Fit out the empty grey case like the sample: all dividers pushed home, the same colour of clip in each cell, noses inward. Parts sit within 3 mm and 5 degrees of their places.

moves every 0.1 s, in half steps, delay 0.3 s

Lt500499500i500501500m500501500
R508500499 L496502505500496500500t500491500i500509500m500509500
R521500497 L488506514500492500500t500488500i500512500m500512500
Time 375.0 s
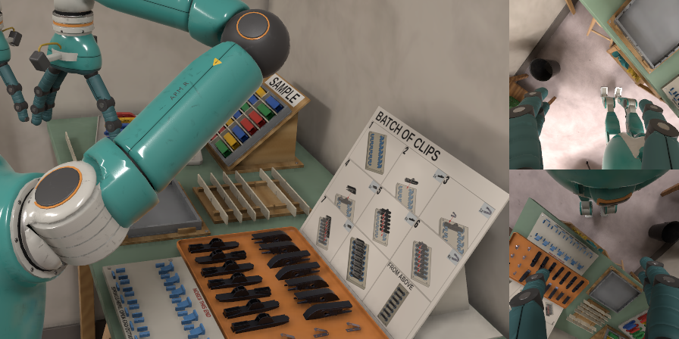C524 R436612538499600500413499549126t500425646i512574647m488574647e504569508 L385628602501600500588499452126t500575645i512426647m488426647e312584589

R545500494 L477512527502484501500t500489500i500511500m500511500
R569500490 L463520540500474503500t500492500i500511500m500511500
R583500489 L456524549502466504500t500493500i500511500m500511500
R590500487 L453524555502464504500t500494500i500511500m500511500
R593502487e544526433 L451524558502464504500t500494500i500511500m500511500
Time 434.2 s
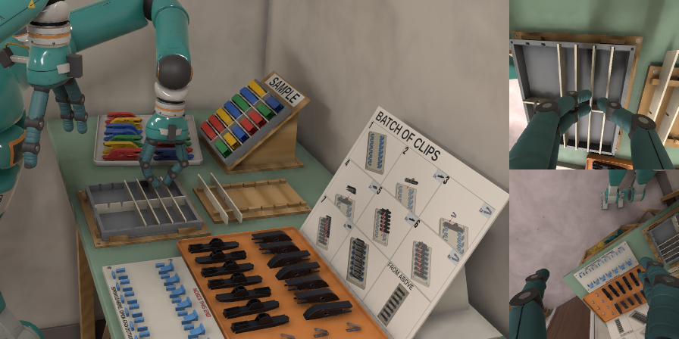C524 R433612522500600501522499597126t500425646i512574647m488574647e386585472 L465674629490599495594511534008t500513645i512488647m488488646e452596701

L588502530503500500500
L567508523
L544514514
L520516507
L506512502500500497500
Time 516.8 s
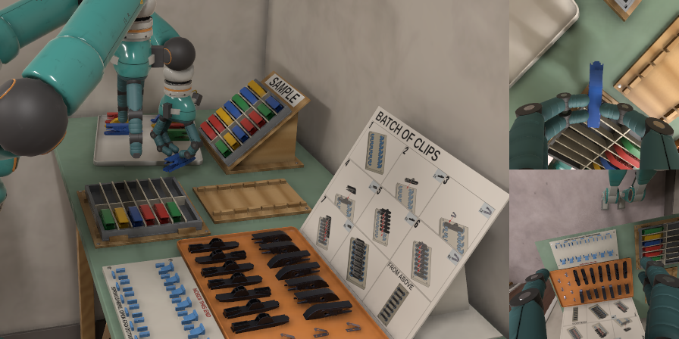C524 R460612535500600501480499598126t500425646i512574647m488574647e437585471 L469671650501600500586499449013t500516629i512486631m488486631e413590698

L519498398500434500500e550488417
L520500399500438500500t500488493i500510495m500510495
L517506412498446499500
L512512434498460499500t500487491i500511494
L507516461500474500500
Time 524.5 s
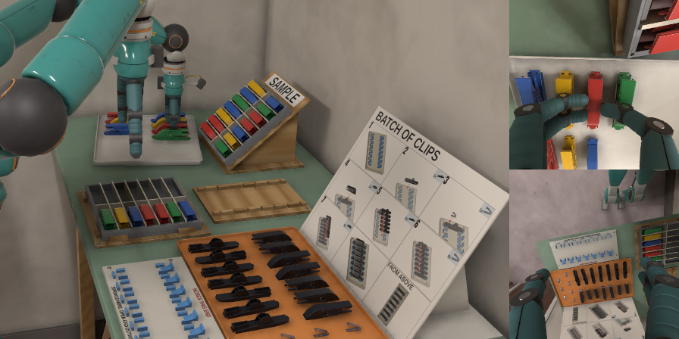C524 R460612535500600501480499598126t500425646i512574647m488574647e437585471 L459683733500600500511500401014t500516629i512485631m488485631e390602715

L500488500
L500472497
L500456494500498500500t500496498i500503499m500503499
L494454479500488500500
L488462456500476500500
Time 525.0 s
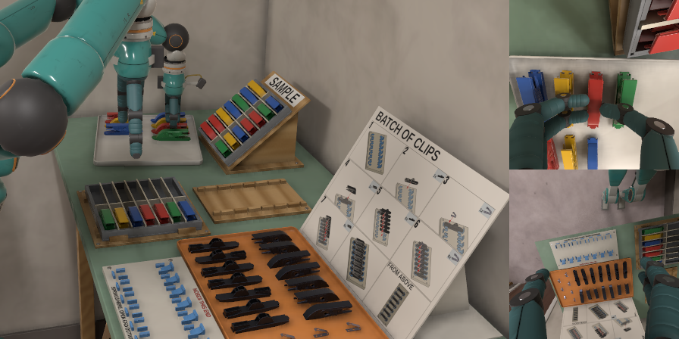C524 R460612535500600501480499598126t500425646i512574647m488574647e437585471 L459682733500600500511500401013t500516629i512486630m488486630e390601715

L480476428500466500500t500494497i500505498m500505498
L474490407500456500500
L469496395499450502500e472482502
L469498392499448502500t500492496i500506497m500506497
L469498392500448500500
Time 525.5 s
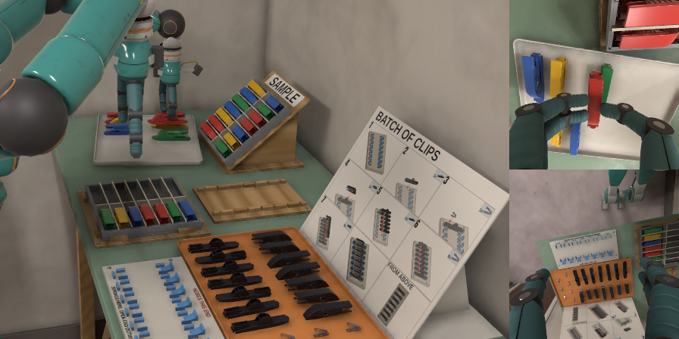C524 R460612535500600501480499598126t500425646i512574647m488574647e437585471 L457672724500600500527500404013t500516629i512486631m488486631e384597716

L469500392500446500500
L470498390497446500500t500491495i500507497m500507497
L470500390497448500500t500490494i500508496m500508496
L469500392499448502500e525486490
L469498392500446500500
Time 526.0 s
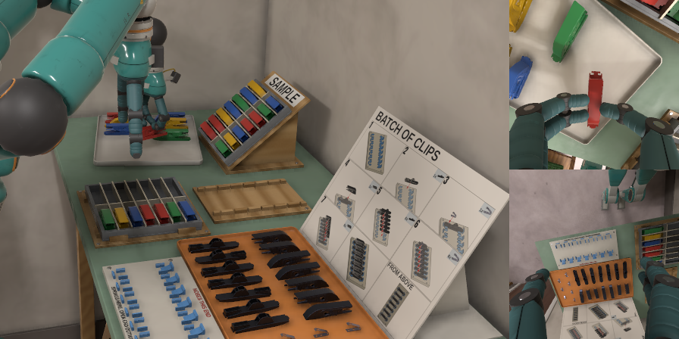C524 R460612535500600501480499598126t500425646i512574647m488574647e437585471 L448671694500600501568500427013t500516630i512486631m488486631e379594716

L470498393500446500500t500489493i500509495m500509495
L470498393497448500500
L469498392497448500500t500488492i500510495m500510495
L469500392499446502500e572476459
L470500393500446500500t500487492i500511495m500511495
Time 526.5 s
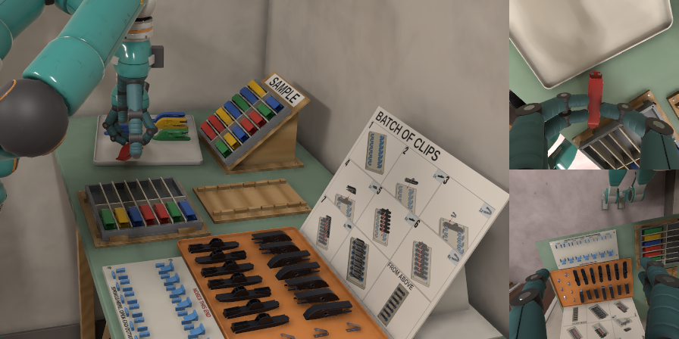C524 R460612535500600501480499598126t500425646i512574647m488574647e437585471 L440671665501600501595500468013t500516630i512486631m488486631e387591713

L472500394500448500500
L473504409497456500500t500486491i500512494m500511494
L479512432497466500500
L488516458499478502500t500485489i500512493m500512493
L496516480499490502500e521502481
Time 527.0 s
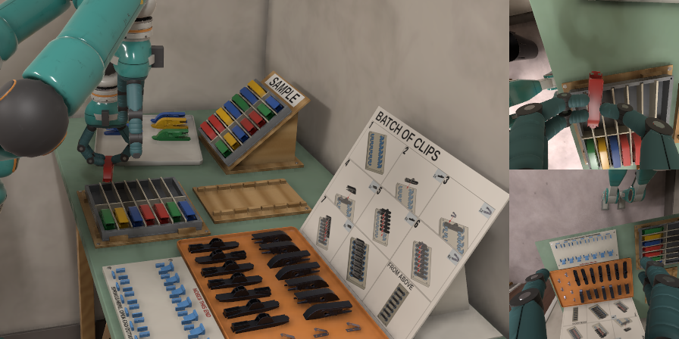C524 R460612535500600501480499598126t500425646i512574647m488574647e437585471 L432671635501600501599499516013t500516630i512486631m488486631e407586700

L500512494t500484489i500513493m500513493e508500491
hold
Lt500483488i500514492
hold
Lt500482487m500514492
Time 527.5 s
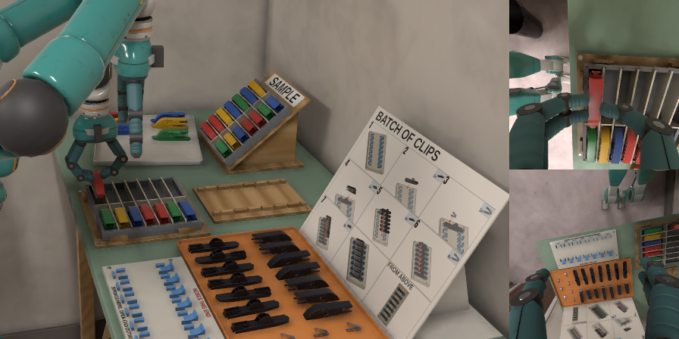C524 R460612535500600501480499598126t500425646i512574647m488574647e437585471 L429675625500600500594500533013t500516630i512486631m488486631e417585692

L500502500
L500504500t500481486i500515491m500515491
L500508500
L498514499
L500518497
L501520498
L500518500
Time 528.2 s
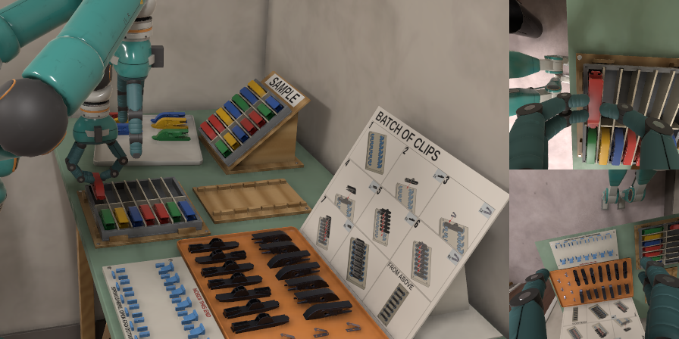C524 R460612535500600501480499598126t500425646i512574647m488574647e437585471 L429676625500600500595500533012t500516630i512486631m488486631e417586692

L500514500
L500508500
hold
hold
hold
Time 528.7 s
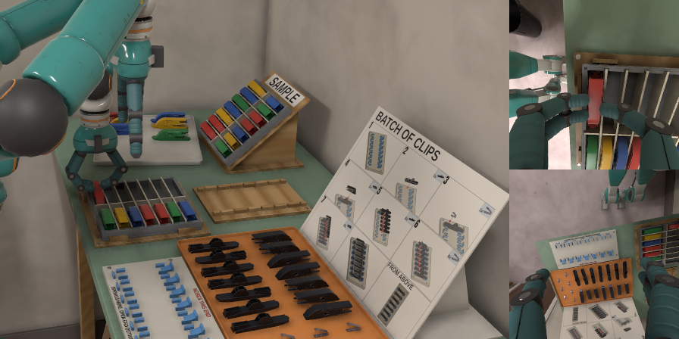C524 R460612535500600501480499598126t500425646i512574647m488574647e437585471 L429680624500600500595500533012t500516630i512486631m488486631e419589691

Lt500490493i500508496m500508496
Lt500500499i500501500m500501500
Lt500502500i500499500m500499500
Lt500503500i500497500m500497500
Lt500504500i500495500m500495500
Li500496500
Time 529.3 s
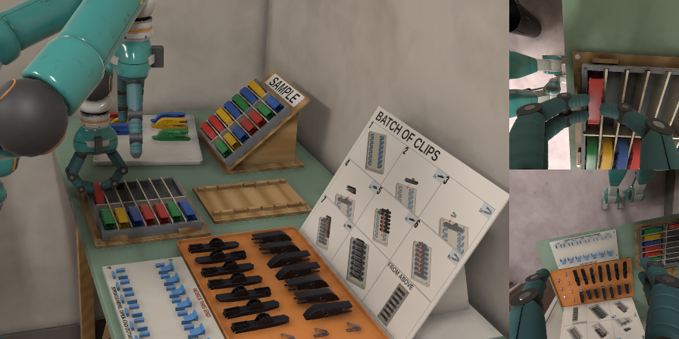C524 R460612535500600501480499598126t500425646i512574647m488574647e437585471 L429681624500600500595500533013t500516630i512486631m488486631e419589691

Lt500501500
hold
L500498500
L500494500
L499488510500502500500m500501499
L499482526500510500500
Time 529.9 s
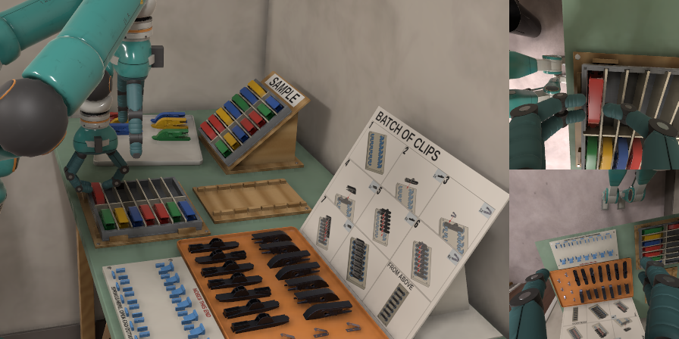C524 R460612535500600501480499598126t500425646i512574647m488574647e437585471 L429681624500600500595500533021t500520630i512482631m488481631e419589691

L500482552500520500500
L501490582500532500500e421500564
L498496604500540500500e398504573
L498498611500544500500
L498498611500546500500
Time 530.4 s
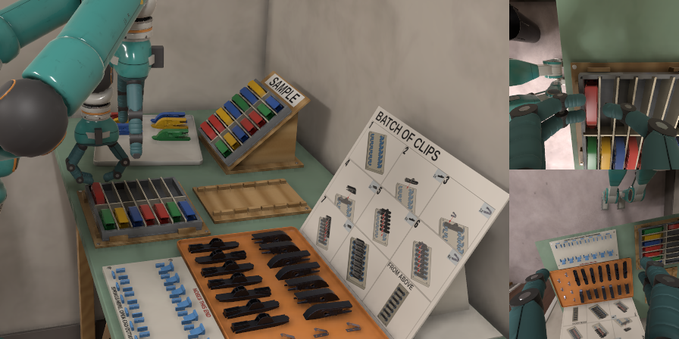C524 R460612535500600501480499598126t500425646i512574647m488574647e437585471 L429677630501600500597500525021t500520630i512482631m488482631e413588697

L496498612503546500500
L496498612503546500500
L495498614500546500500
L492498614500546500500
L492498614503546500500
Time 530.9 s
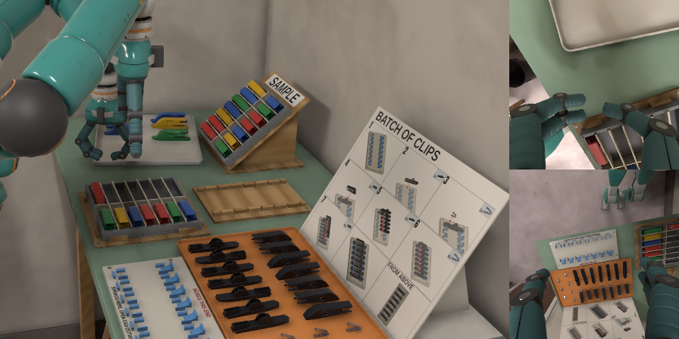C524 R460612535500600501480499598126t500425646i512574647m488574647e437585471 L428676660500600499599499485021t500520630i512482631m488482630e383592714

L493498613503546500500
L493498613500546500500
L493498613500546500500
L493498613503546500500
L493498613503546500500
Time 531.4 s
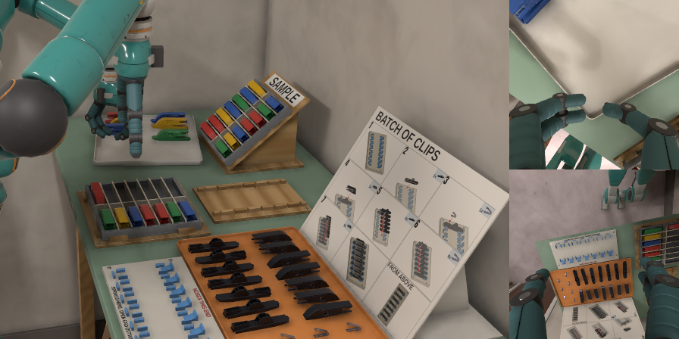C524 R460612535500600501480499598126t500425646i512574647m488574647e437585471 L426676691500600499584500446021t500520630i512482631m488482630e359597718

L493498613500546500500e489508501
L493498613500546500500
L493498613501546498500
L491502606503544500500
L495504593501538498500
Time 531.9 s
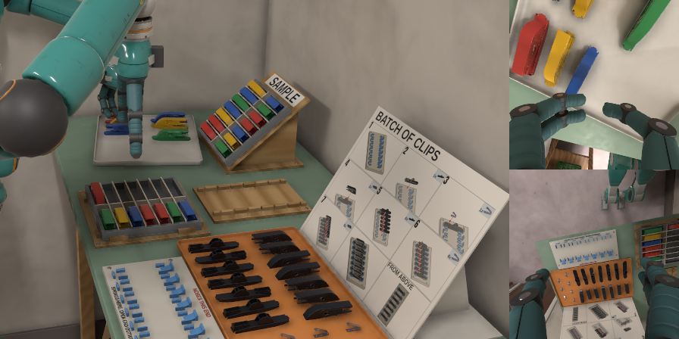C524 R460612535500600501480499598126t500425646i512574647m488574647e437585471 L424675722500600499554499416021t500520630i512482631m488482630e352598718

L498506567500528500500
L499508538502516501500
L500508516503508500500
L499504504
hold
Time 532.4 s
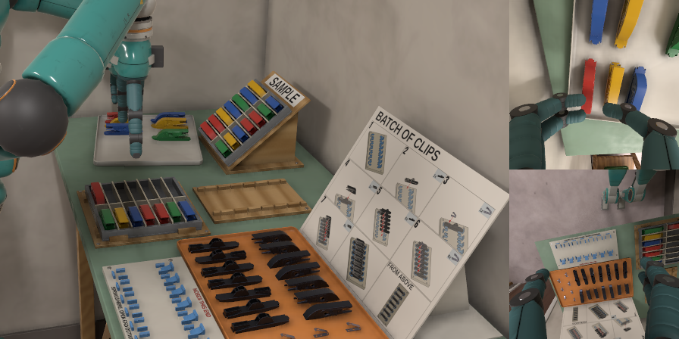C524 R460612535500600501480499598126t500425646i512574647m488574647e437585471 L422676748500600499521499402021t500520630i512482631m488482630e357598718

hold
hold
L500506500
L500514497
L500522497
L500524497
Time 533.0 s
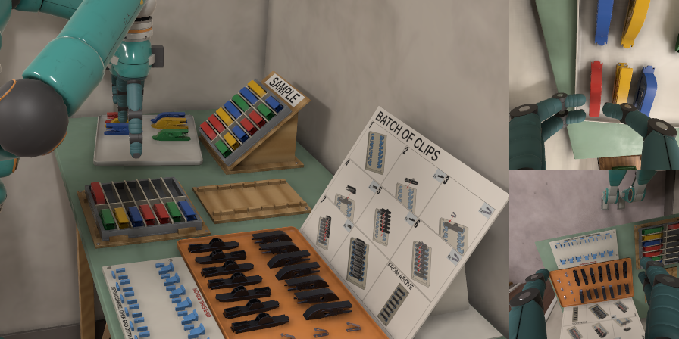C524 R460612535500600501480499598126t500425646i512574647m488574647e437585471 L422677750500600500518500402021t500520630i512482631m488482630e357598718

L501520498
L501514498
hold
L500502500
hold
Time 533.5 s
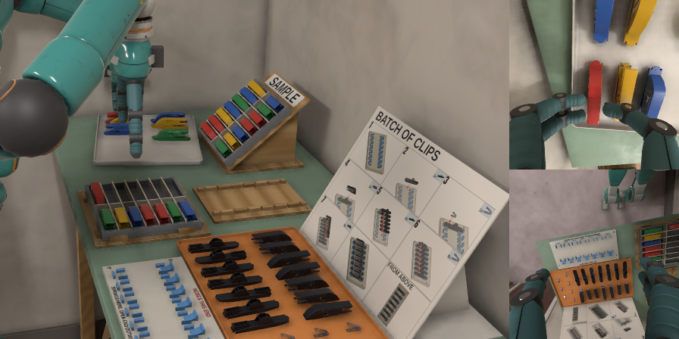C524 R460612535500600501480499598126t500425646i512574647m488574647e437585471 L422682750500600500518500402021t500520630i512482631m488482630e359598719

hold
Lt500495499i500506499m500505500
hold
Lt500495500m500505500
Lt500501500i500501500m500501500
Lt500498499i500502499m500502499
Lt500497498i500503499m500503499
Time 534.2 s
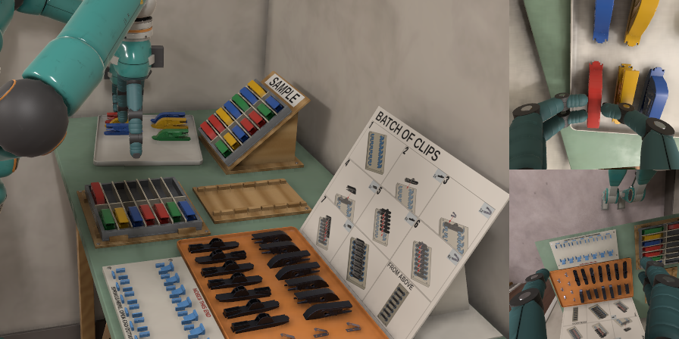C524 R460612535500600501480499598126t500425646i512574647m488574647e437585471 L422683750500600500518500402014t500516629i512485631m488485631e359598719

L500496500
L500486500m500503499
L498472499t500496498i500503499
L500458494500502500500i500504498m500504498
L503454479500508500500t500495497
L505462454500516500500
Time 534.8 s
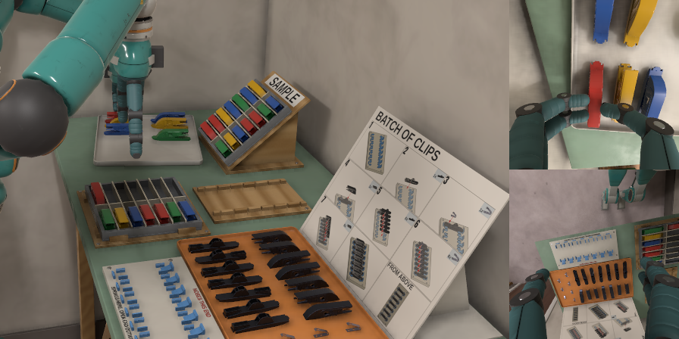C524 R460612535500600501480499598126t500425646i512574647m488574647e437585471 L422681750500600500518500402013t500516630i512486631m488486631e359598719

L508476428499524502500t500494497i500505498m500505498
L509490406499532502500
L511498391500536500500t500493496i500506498m500506497e489506501
L511500388500536500500t500492495i500506497m500507497e494506500
L512498390500536500500
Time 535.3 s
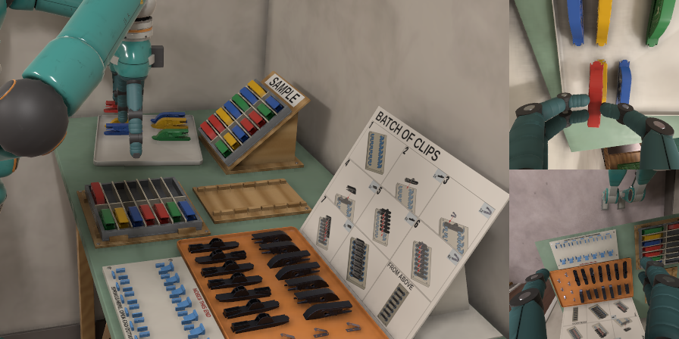C524 R460612535500600501480499598126t500425646i512574647m488574647e437585471 L423672740500600500507500400013t500516630i512486631m488486631e353598718

L510500390499536502500t500491495i500507497
L512498390497538500500t500490494i500508496m500508496
L511500388497538500500
L512500390500536500500
L512500390500536500500t500489493i500509495m500509495
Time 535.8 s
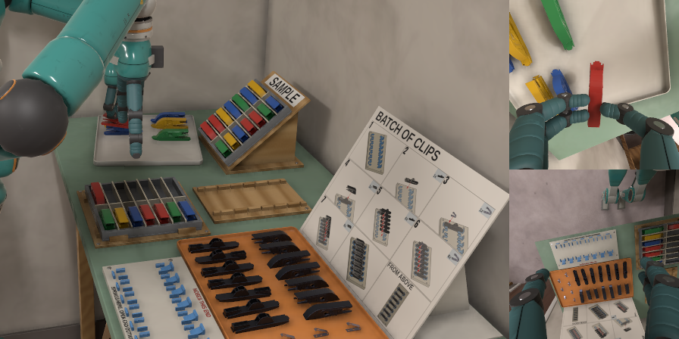C524 R460612535500600501480499598126t500425646i512574647m488574647e437585471 L426671710500600501473501404013t500516630i512486631m488486631e353598718

L512500390497536500500e569480493
L511498388497536500500t500488492i500510495m500510494e576474488
L511498391498536499500
L511500391499538502500t500487492m500511494
L512500390499538502500
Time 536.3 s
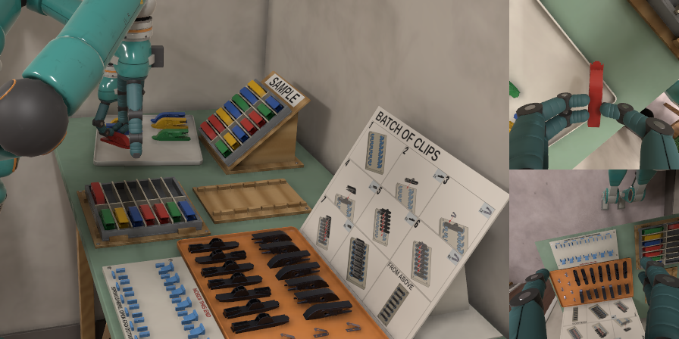C524 R460612535500600501480499598126t500425646i512574647m488574647e437585471 L430671680500600501441500419013t500516630i512486631m488486631e368594717

L511500388498536499500t500486491i500511494e604474449
L511500391498536499500
L510498393497536500500t500485490i500512494m500512493
L510504408497530500500
L507512433500522500500t500484489i500513493m500513493
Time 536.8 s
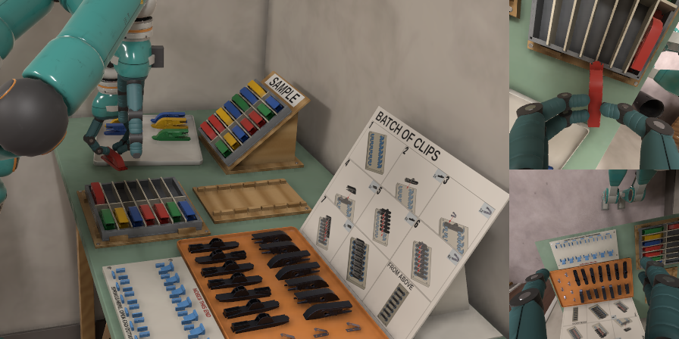C524 R460612536500600501480499598126t500425646i512574647m488574647e437585471 L433671649500600501417501444013t500516630i512487631m488487631e395587708

L505518457500514500500e544500461
L501516480
L501510496t500482488i500514492m500514492
hold
hold
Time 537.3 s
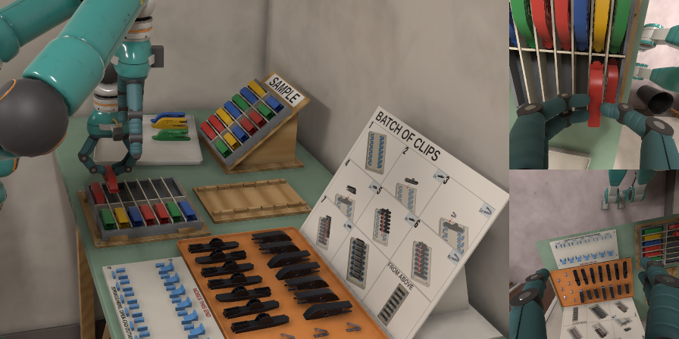C524 R460612535500600501480499598126t500425646i512574647m488574647e437585471 L435673628500600501406500466012t500516630i512487631m488487631e415585693

Lt500481486i500515491m500515491
hold
L500502500498502499500
L500504500
L499508502500502500500
L498512499
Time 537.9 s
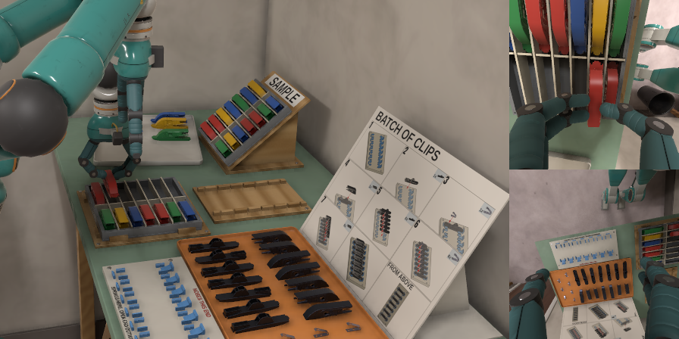C524 R460612535500600501480499598126t500425646i512574647m488574647e437585471 L435674627500600501406500467012t500516630i512487631m488487631e416586693

L498516499500502500500
L500518500
L500518500
L500514500
L500508500
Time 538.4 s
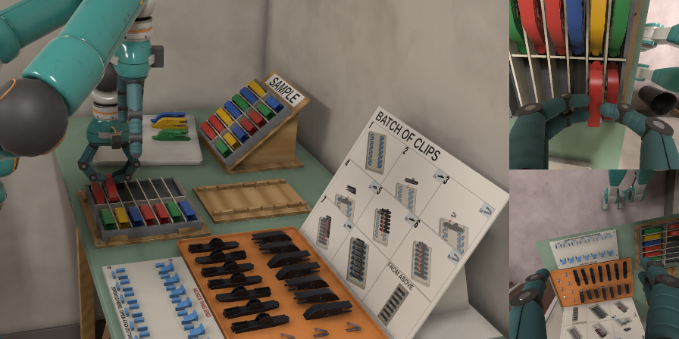C524 R460612535500600501480499598126t500425646i512574647m488574647e437585471 L435677627501600500405501469012t500516630i512487631m488487631e417588693

hold
hold
hold
Lt500490493i500508496m500508496
Lt500500499i500501500m500501500
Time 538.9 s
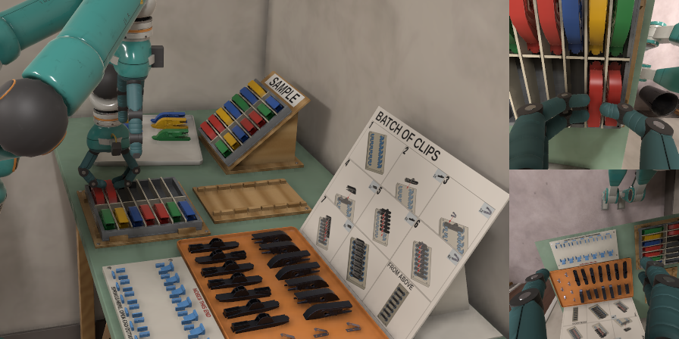C524 R460612535500600501480499598126t500425646i512574647m488574647e437585471 L435680627501600500405501469012t500516630i512487631m488487631e418589692

Lt500502500i500499500m500499500
Lt500503500i500497500m500497500
Lt500504500i500495500m500495500
hold
Lt500501500
hold
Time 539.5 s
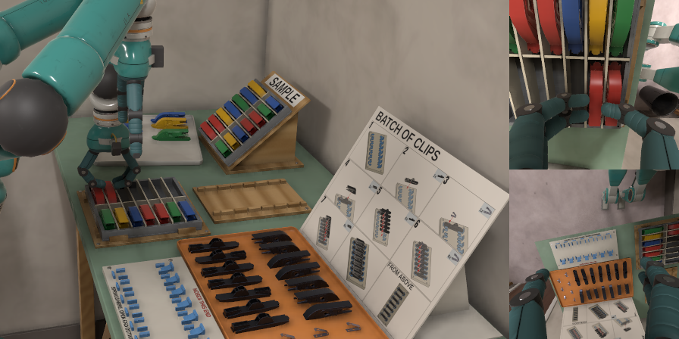C524 R460612535500600501480499598126t500425646i512574647m488574647e437585471 L435680627501600500405501469016t500518630i512485631m488485631e418589693

L500498500
L500494500t500499499
L499488510500496500500
L498482527500490500500
L497484553500482500500
L495490580500472500500e427496558
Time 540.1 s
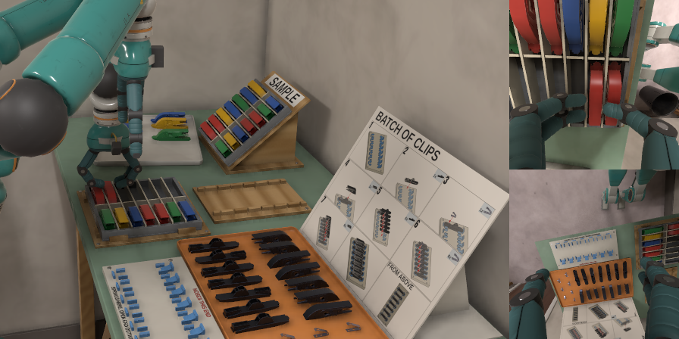C524 R460612535500600501480499598126t500425646i512574647m488574647e437585471 L435680627501600500405501469021t500520630i512482631m488482631e418589693

L494496600500462500500e409502564
L492498608500460500500e399512563
L492500611502460501500e397516557
L493498613502458501500e400516544
L493498613502458501500e402518535
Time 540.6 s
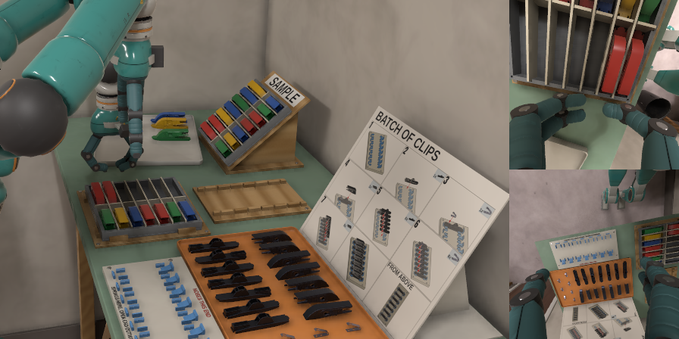C524 R460612535500600501480499598126t500425646i512574647m488574647e437585471 L434676644501600500414501449020t500519629i512482631m488482631e402588705

L492498614502458501500e407516526
L493498613501460498500
L495498611501460498500
L495500611502458501500
L493500613502458501500
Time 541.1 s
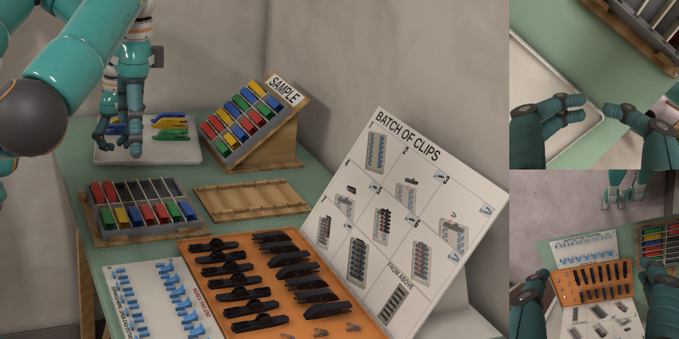C524 R460612535500600501480499598126t500425646i512574647m488574647e437585471 L432676675500600499440500420020t500519629i512482631m488482631e374593716

L492498611500460500500
L492498611500460500500
L493498613503458500500
L493500613503458500500
L494502605500462500500
